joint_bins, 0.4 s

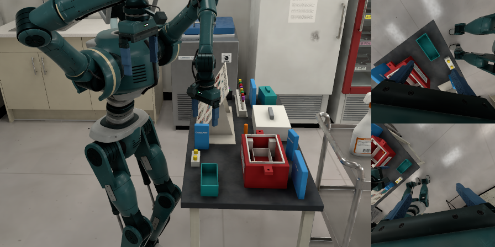R joints -6 132 36 93 -44 109 -153, 345 -335 571, 0 0 -100, 0 -100 0, 110. L joints 134 -5 -131 98 -38 52 -44, 389 -36 284, 0 0 -100, -94 35 0, 92. Torso joints 460. Base. Camera 915 -1107 880, -44 77 -46, 88 48 -2

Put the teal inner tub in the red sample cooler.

128 128 128 127 128 129 128 255 96 125 124 120 98 119 199 213 127 128 128 128
